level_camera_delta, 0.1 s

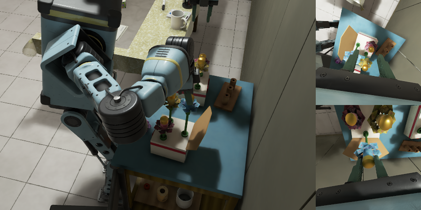R 117 759 718, 22 97 -2, 9 0 100, 29. L 185 697 1108, 0 100 -1, 100 0 -8, 47. Base. Camera 1055, 1 74 67, 100 -1 0

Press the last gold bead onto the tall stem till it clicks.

R499513499500500502492 L501499499500500500500 B500500500
